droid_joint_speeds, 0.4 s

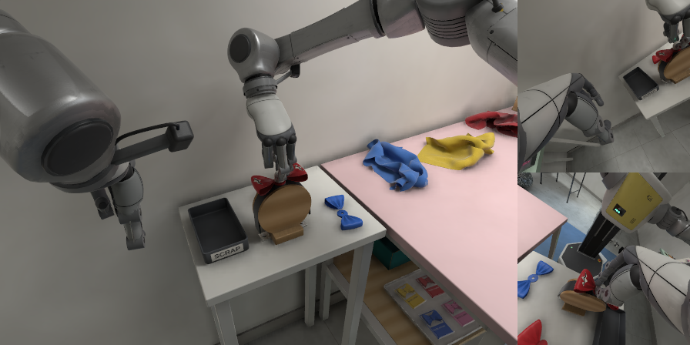R joints 112 39 -122 67 -22 94 41, 598 -101 169, 1 1 -100, -97 23 -1, 5, tips 17 39 133, 25 55 134, 7 65 135, -11 43 68. L joints 76 71 -39 126 -102 95 -116, 503 180 238, 0 0 -100, -100 7 0, 19, tips 16 -26 123, 17 -76 123, 7 -47 80, -11 -43 72. Torso joints 575. Base. Camera 145 166 520, 75 -36 -56, -48 -88 -7

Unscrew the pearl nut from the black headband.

[0.16, -0.28, 0.08, -0.02, -0.88, 0.42, -1.59, 1.00, 0.001, 0.011, -0.006, -0.001, -0.005, -0.002, 0.000, -0.003, -0.003, 0.000, 0.002, -0.010, 0.01, -0.01, 0.00, 0.00, 0.01, 0.01, 0.01, 0.81, 0.000, 0.000, 0.000, 0.000, 0.000, 0.000, 0.000, 0.000, 0.000, 0.000, 0.000, 0.000, -0.003, 0.000, 0.000, 0.000]
